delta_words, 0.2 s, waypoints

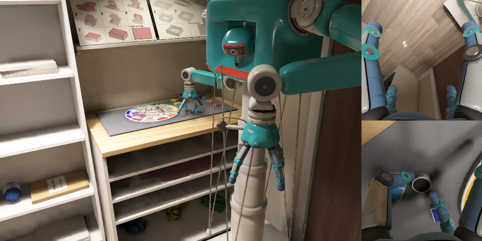R 37 522 1561, 0 100 0, -69 0 73, 33, tips 0 -23 123, 96 0 109, 0 24 123, -96 0 108. L 171 352 581, 0 100 0, -44 0 90, 126, tips 0 73 123, 73 0 123, 0 -73 123, -73 0 123. Base. Camera 550, -1 35 94, 100 4 0

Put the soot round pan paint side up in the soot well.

R down 6 near 1 close 8t500505500i501500500m500496500r499500500 L right 0 B500500500
